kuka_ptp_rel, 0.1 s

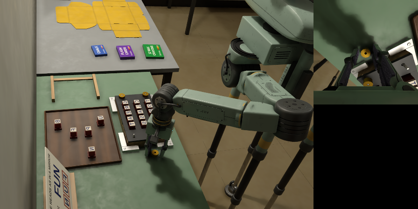R joints -86 105 95 133 82 76 -102, 555 122 22, 0 0 -100, 84 -55 0, 38. Torso joints 619. Base. Camera 881 838 879, -30 -71 -63, -95 28 14

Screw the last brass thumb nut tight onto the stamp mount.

GRIP(16.7)
